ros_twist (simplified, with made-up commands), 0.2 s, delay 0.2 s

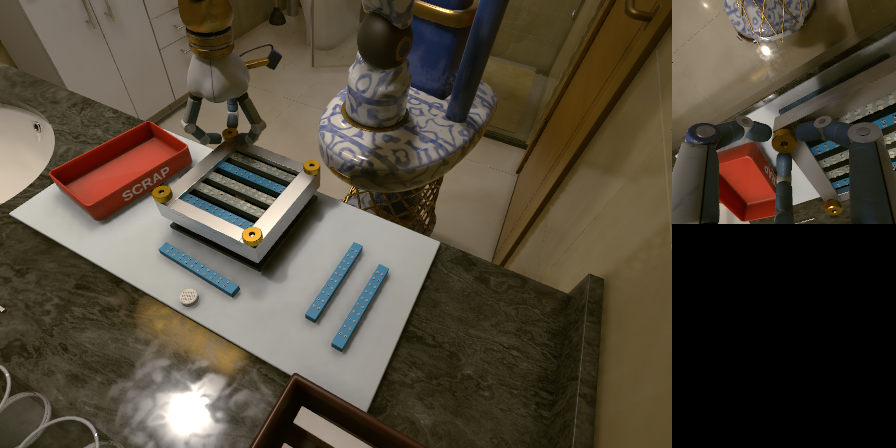R 432 -41 82, 1 0 -100, 74 68 1, 30, tips 0 -23 132, 20 11 132, -20 12 133. Camera 722 414 481, -51 -39 -77, -65 76 4

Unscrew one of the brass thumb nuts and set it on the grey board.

twist: {linear: {x: 0.000, y: 0.000, z: 0.000}, angular: {x: 0.03, y: -0.03, z: -2.13}}
gripper: {position: 0.031}
thumb: {thumb_x: 0.000, thumb_y: 0.000, thumb_z: 0.000}
index: {index_x: 0.000, index_y: 0.000, index_z: 0.000}
middle: {middle_x: 0.000, middle_y: 0.000, middle_z: 0.000}
